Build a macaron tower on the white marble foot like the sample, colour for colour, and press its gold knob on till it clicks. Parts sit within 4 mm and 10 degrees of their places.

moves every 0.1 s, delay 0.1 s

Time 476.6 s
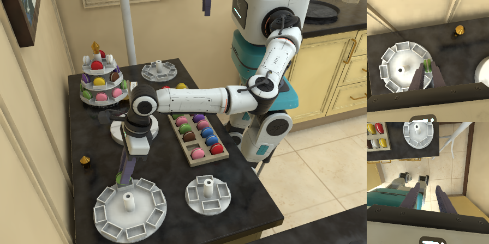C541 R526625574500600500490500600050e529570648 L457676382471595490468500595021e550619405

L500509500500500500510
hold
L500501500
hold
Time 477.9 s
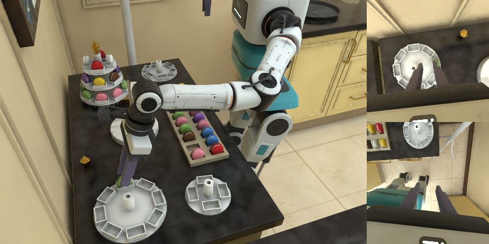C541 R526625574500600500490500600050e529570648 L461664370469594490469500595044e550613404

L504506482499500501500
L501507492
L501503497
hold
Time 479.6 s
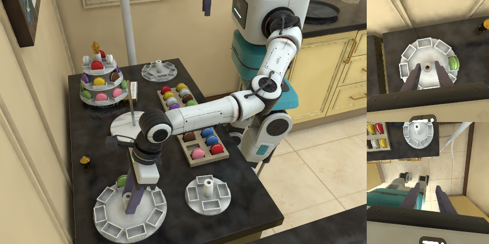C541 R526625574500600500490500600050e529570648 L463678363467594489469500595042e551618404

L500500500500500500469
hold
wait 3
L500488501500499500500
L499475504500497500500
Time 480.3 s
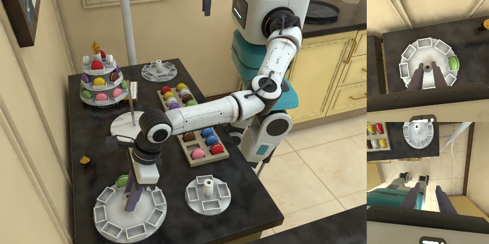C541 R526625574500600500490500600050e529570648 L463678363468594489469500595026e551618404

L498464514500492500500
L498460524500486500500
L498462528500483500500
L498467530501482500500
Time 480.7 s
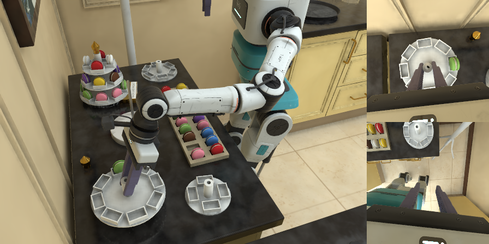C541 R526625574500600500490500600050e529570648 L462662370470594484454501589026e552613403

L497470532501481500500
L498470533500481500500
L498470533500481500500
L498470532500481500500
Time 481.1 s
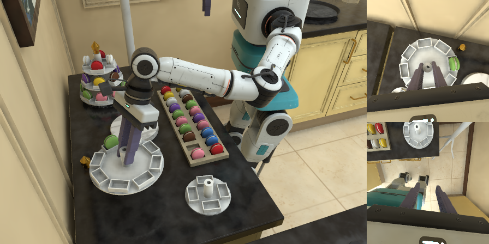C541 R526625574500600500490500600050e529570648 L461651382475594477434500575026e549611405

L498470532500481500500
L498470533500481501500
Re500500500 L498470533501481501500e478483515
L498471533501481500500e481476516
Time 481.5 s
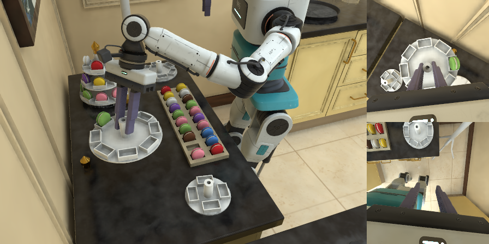C541 R526625574500600500490500600050e529569648 L460636398483594470413500549026e537605412

L498473534500481500500e480471518
L498476536500482500500e483469519
L498481537500482500500e486467520
L498484538500481501500e487467522
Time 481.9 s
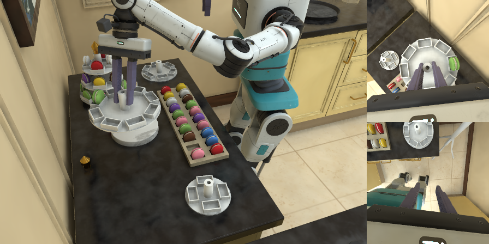C541 R526625574500600500490500600050e529569648 L459625413493594467403500522026e530591420

L498488540500481501500e487470525
L498492541500481500500e486474529
L497496543500481500500e485479532
L497499543500482501500e486483531
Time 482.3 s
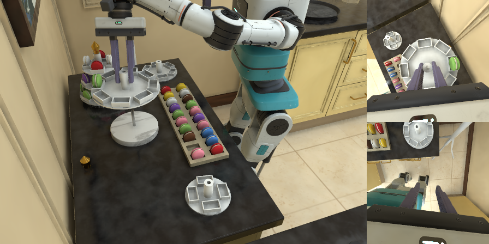C541 R526625574500600500490500600050e529569648 L458621431503594465400500493026e523580433

L498503534500486501500e490489524
L499506523501490500500e494494517
L499504511501495500500e497497509
hold
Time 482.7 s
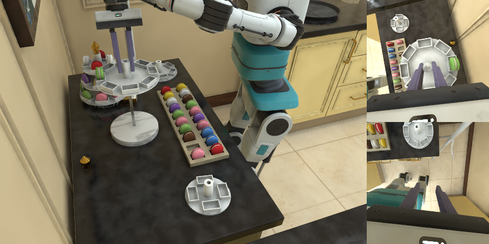C541 R526625574500600500490500600050e529569648 L457623443509594467403500475026e520577440

hold
hold
L500503500499500500500
L499507501e501500500
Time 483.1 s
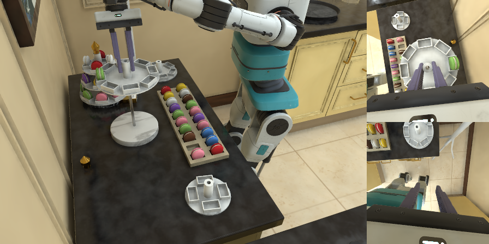C541 R526625574500600500490500600050e529569648 L457623444509594467404500474026e520576441

L499509501e501499500
L500509501e501499499
L500513500e502499497
L500518500e503500496
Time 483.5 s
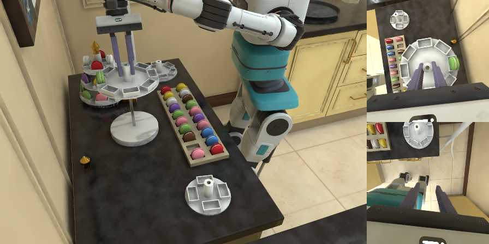C541 R526625574500600500490500600050e529569648 L457628444509594466404500473026e520576440

L500526500e501505495
L500532499
L500534499
L500534500
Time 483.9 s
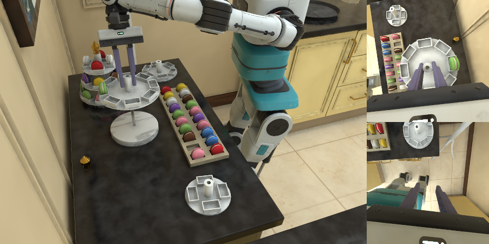C541 R526625574500600500490500600050e529570648 L457640444509594467404500474026e520580437

L500535500
L500534500
L500534499
L500534499
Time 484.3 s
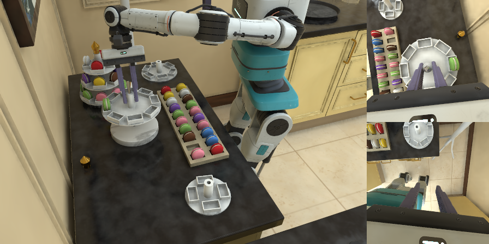C541 R526625574500600500490500600050e529570648 L457656444509594467404500473026e519587436

L500533499
L499530500
L499522500
L500513499
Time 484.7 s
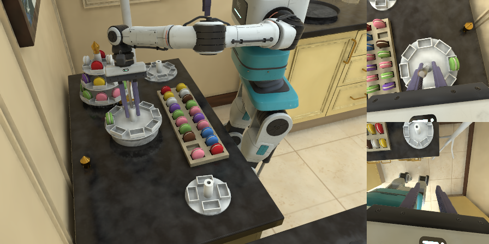C541 R526625574500600500490500600050e529570648 L457670445509594467404500473026e517593435

L500506499
hold
hold
L500499499499500500515
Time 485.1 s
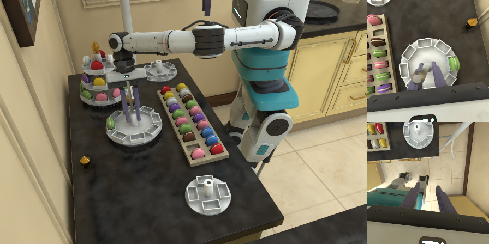C541 R526625574500600500490500600050e529570648 L457672444509594467404500473026e517594435

hold
hold
hold
hold
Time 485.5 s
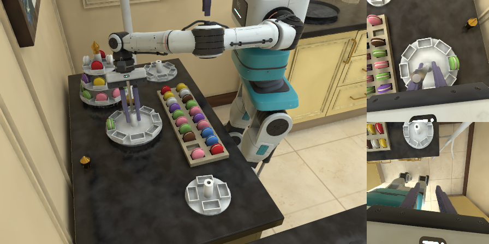C541 R526625574500600500490500600050e529570648 L457672444509594466404500473039e517594435

L500500501
hold
hold
hold
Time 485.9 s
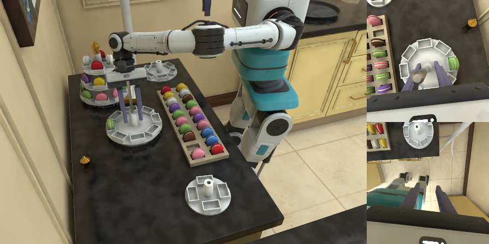C541 R526625574500600500490500600050e529570648 L457672444509594466404500473041e517594436

L498492508
L496484516
L494476522
L495472524500501500491
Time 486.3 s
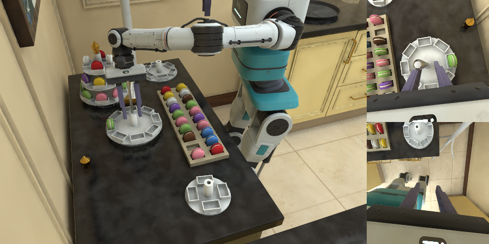C541 R526625574500600500490500600050e529570648 L456669448509594466404500473041e516593438

L505476517500505500500
L518485508500511500500
L526493500501515500500
L530498497501517499500
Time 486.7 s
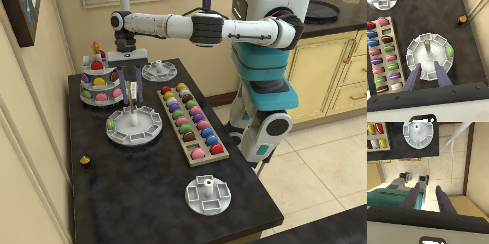C541 R526625574500600500490500600050e529570648 L460659455504594465401499485032e520586435

L530502494501517499500e523493470
L529502491501517499500
L528502488501518499500
L526503486501518499500
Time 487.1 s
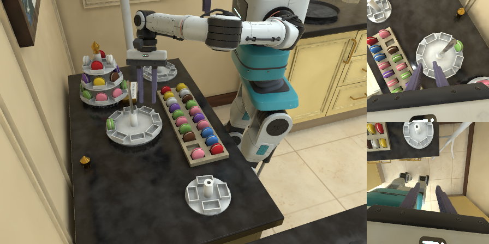C541 R526625574500600500490500600050e529570648 L472659452495594466401499512032e531584421

L524503483500518499500
L523504480500518499500
L522504478501517499500
L521504476501517499500
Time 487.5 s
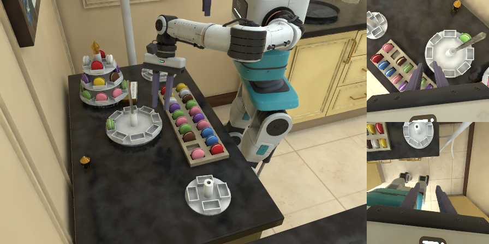C541 R526625574500600500490500600050e529570648 L483660444486594469408499539032e545587409

L520504475500518499500
L520504474500518499500
L520504474500518499500
L521504474500518499500
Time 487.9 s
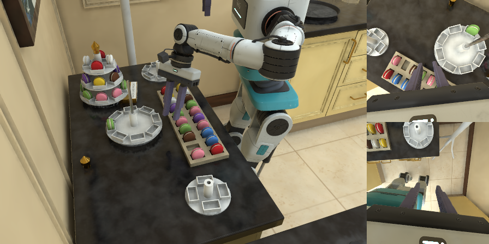C541 R526625574500600500490500600050e529570648 L492662433479594475422499562032e565595399

L520504475500518499500
L520504475500518499500
L520504475500518499500
L521504475500518499500
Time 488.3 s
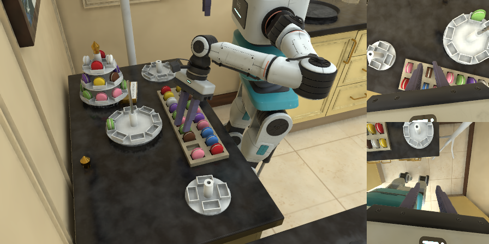C541 R526625574500600500490500600050e529570648 L501664422474595482442500581032e586605396

L521504475500518499500
L519505476500517500500e536524508
L515511482499513500500
L509514489499508500500
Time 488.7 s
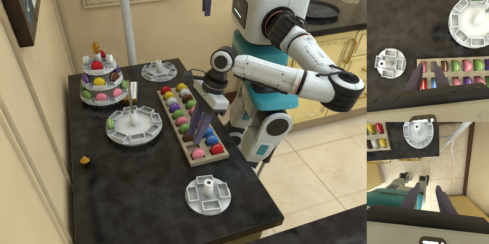C541 R526625574500600500490500600050e529569648 L510666411470595489465499594032e602614399

L505511495
L501503498500501499500
hold
hold
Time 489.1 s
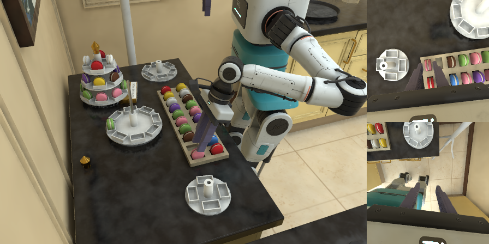C541 R526625574500600500490500600050e529569648 L511669409470595490470500595032e604615400

L500510500500499500500
L500519500
L500521499
L500518500
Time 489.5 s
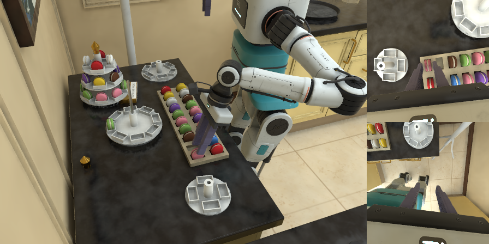C541 R526625574500600500490500600050e529569648 L511673409471595490469500595032e604615400

L500511500
hold
hold
L500499500500500500486
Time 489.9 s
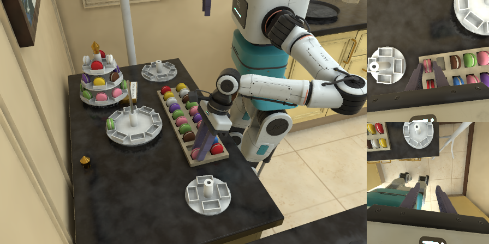C541 R526625574500600500490500600050e529569648 L511678409471595490469500595032e605614400

hold
L500500500
hold
hold
L500500500500500500494
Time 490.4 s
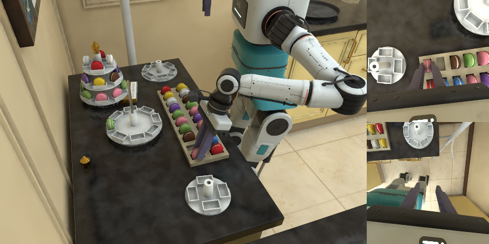C541 R526625574500600500490500600050e529569648 L511678409470595490469500595021e605614400

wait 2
L500491500
L499480500
L495470502
L489465504
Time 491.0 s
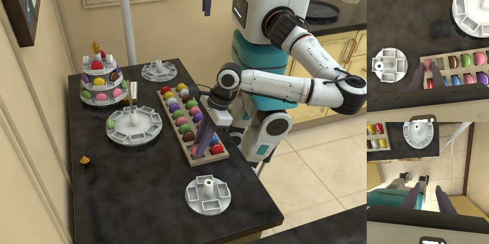C541 R526625574500600500490500600050e529569648 L511671409470595490469500595021e604614399

L475471509
L463481513
L456488515500501500500
L454491516
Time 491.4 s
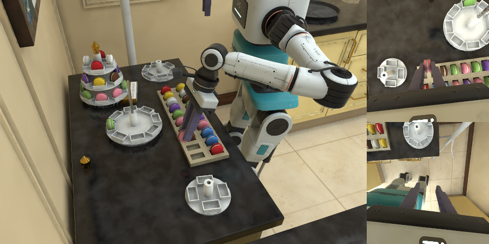C541 R526625574500600500490500600050e529569648 L496661414471595491470500595021e586604396

L454492517500502501500
L454493516e453476508
L454495516500501501500e456477511
L455497515
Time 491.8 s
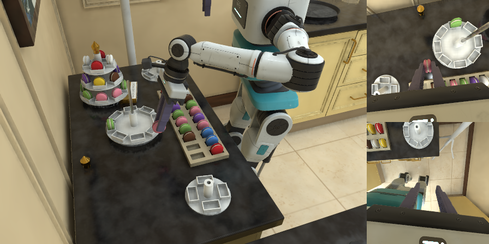C541 R526625574500600500490500600050e529569648 L476658422471595491471500596021e565594399

L461508514500501501500
L469517511
L482521506
L493520501
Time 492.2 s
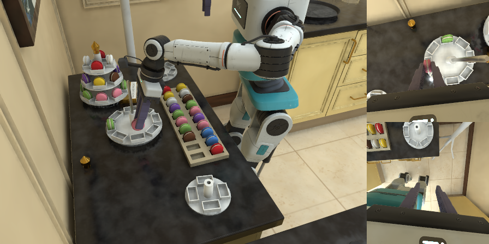C541 R526625574500600500490500600050e529569648 L462664427471595492472500596021e551592405

L499513499
hold
hold
hold
hold
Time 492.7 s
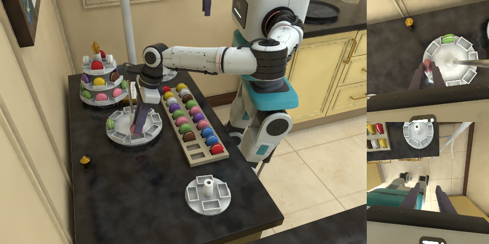C541 R526625574500600500490500600050e529569648 L462667426470595492472500596021e551593404

L500505500
L500511500
L500514499499501500500
L500512500499501500510
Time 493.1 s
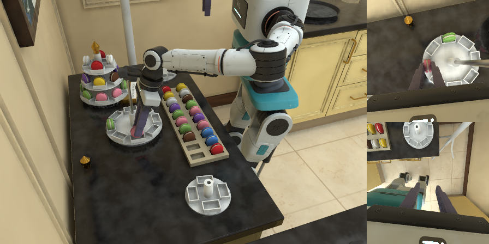C541 R526625574500600500490500600050e529569648 L462671426470595491473500596021e551594404

hold
L500501500
hold
hold
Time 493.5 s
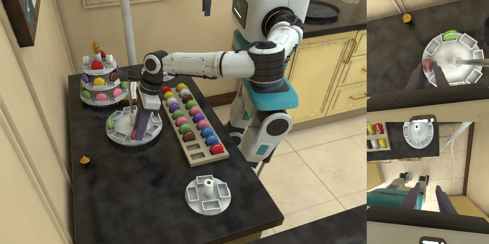C541 R526625574500600500490500600050e529569648 L462673426470595491473501596031e550595405

hold
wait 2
L500490500
L501480503
L508477513e504489500
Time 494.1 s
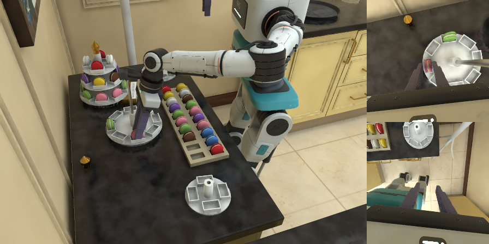C541 R526625574500600500490500600050e529569648 L462668427470595491473501596031e551593404

L518480522500499500500
L531490522500498500500
L543500518
L549504512501499499500
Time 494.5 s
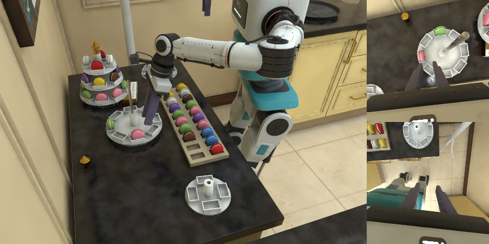C541 R526625574500600500490500600050e529569648 L472663435470595490471501596031e555591403

L550504507
L551505506500499499500
L548506505500499499500
L535511503
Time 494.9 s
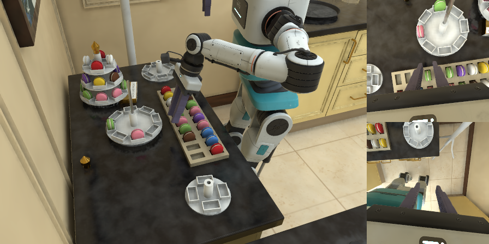C541 R526625574500600500490500600050e529569648 L494665438470595490470500595031e570597398

L520515502501499499500
L509511501
hold
hold
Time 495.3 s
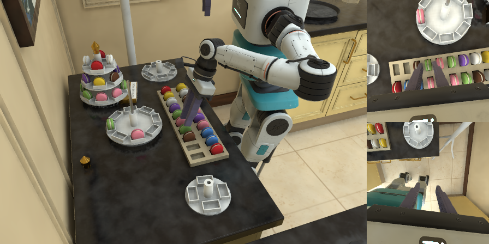C541 R526625574500600500490500600050e529569648 L502669439470595491469500595031e579602396

hold
L499510499
L499519499499500500500
L500521500
L500518501
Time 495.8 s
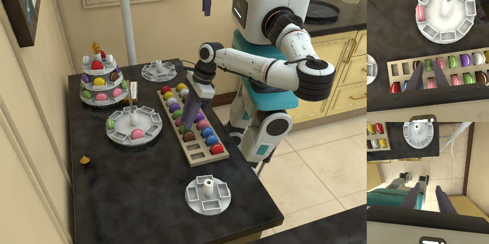C541 R526625574500600500490500600050e529569648 L502675439471595490469501595031e577602397

L500511500
hold
hold
L500500500500500500486
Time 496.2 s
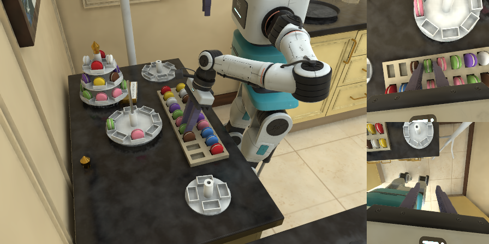C541 R526625574500600500490500600050e529569648 L502679439471595490469501595031e577603397

hold
hold
hold
hold
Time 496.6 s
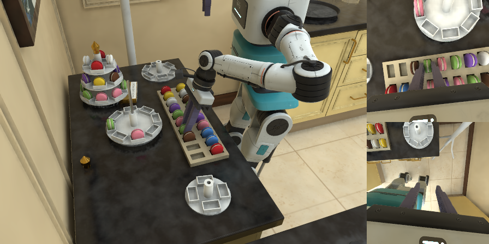C541 R526625574500600500490500600050e529569648 L502679439471595490469501595021e577603397

L500500501500500500494
hold
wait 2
L500490499
L500478499
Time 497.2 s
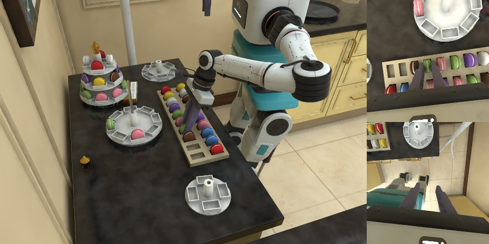C541 R526625574500600500490500600050e529569648 L502678439471595490469501595021e577602397

L495468499500502500500
L487465498500506500500e496489502
L474473496500511500500
L464483493500515500500
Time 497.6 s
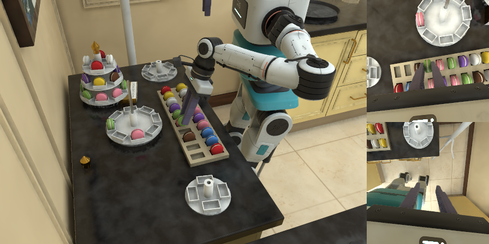C541 R526625574500600500490500600050e529569648 L497664438469595492475500597021e576599397

L459490492500517500500
L458493492500517500500
L459494492500517501500
L460494492500517501500
